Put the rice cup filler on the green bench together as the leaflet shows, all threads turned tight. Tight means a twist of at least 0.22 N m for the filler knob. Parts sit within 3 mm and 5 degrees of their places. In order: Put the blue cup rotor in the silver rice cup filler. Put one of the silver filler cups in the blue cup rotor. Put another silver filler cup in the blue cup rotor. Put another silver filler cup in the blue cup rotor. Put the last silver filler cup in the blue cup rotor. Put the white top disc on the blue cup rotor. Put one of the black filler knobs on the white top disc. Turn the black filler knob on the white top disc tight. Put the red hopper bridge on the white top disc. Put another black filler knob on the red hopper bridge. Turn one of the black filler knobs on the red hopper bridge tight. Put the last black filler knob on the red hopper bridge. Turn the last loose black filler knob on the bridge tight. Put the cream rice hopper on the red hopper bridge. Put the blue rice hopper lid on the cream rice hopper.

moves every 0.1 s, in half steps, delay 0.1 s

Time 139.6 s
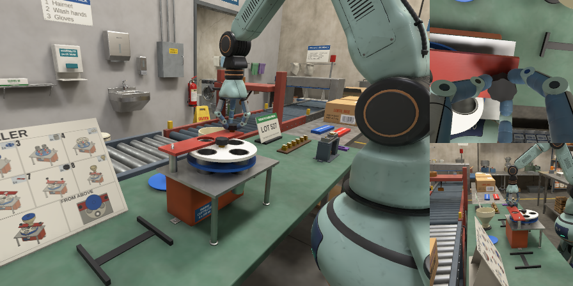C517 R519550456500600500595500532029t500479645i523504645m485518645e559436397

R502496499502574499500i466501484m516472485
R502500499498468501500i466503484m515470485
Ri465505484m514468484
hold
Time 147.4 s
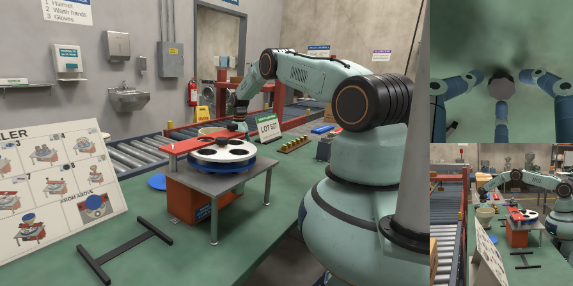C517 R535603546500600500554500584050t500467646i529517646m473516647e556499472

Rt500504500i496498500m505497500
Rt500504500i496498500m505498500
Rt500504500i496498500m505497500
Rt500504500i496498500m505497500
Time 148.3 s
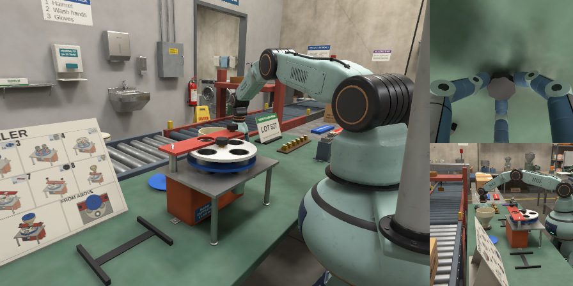C517 R535603546500600500554499584033t500475647i522513647m480511647e556499472

R500498500t500508497i489494495m512493494
R500486500
R500470500m510494495
R500446500498494501500t500509497
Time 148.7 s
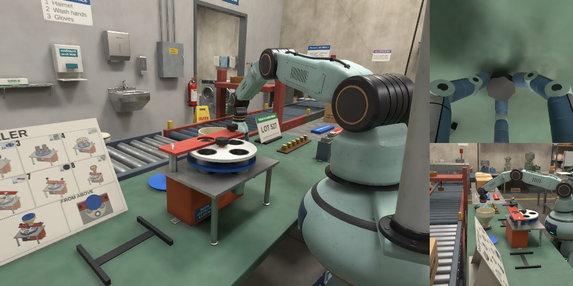C517 R535602546500600500554500584031t500475646i521512646m482511646e556498472

R501426496498488501500
R496410489500482500500
R493402481500478500500
R487402469500474500500t500509496i489494495m511492494
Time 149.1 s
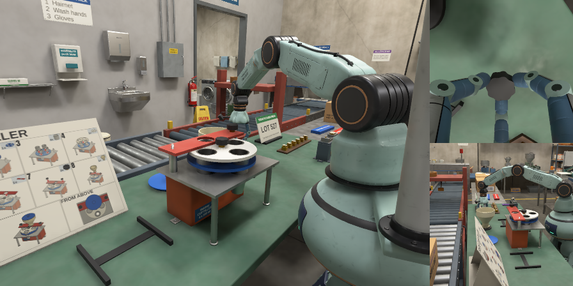C517 R534587545500600500547500588031t500475646i521512646m482511646e556487469

R481404458498472501500t500510496i488493495m513491494
R478414444497472499500t500512495i486492493m514491492
R474424433499470498500m515490492
R469434424499470498500
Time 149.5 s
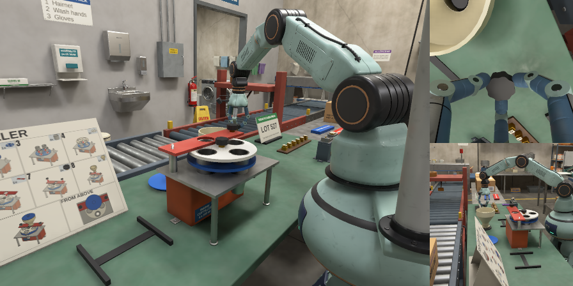C517 R531566536500600501528500596031t500475646i521512646m482511646e556470460

R465442419497468499500
R464450413498466501500
R463456411498466501500
R462460407497468499500
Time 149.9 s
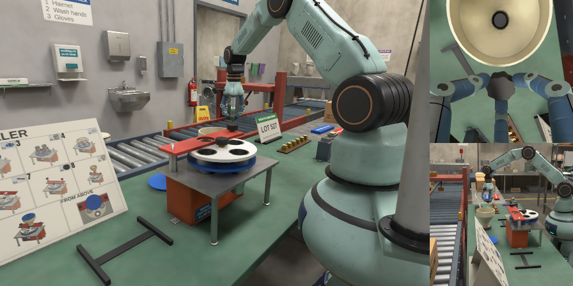C517 R523553519500600501503499600030t500475646i521512646m482510646e554454446

R462466407497466499500
R461470406498464501500
R461472406498466501500
R461476406497466499500
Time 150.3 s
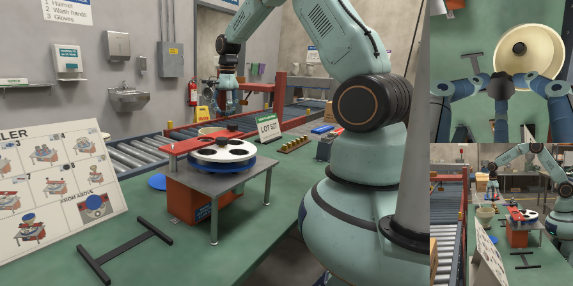C517 R515546498500600501478499597030t500475646i521512646m482510646e554443431

R461478406497466499500
R460480404498464501500
R460482402498464501500
R460484402498466501500
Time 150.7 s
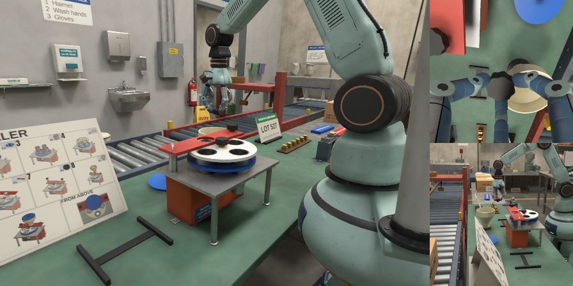C517 R506541478500600501453499588030t500475646i521512646m482510646e555437418

R460486404498468501500t500513495i486491494m514490493
R460488402498468501500
R460490402497468499500
R460492404497468499500
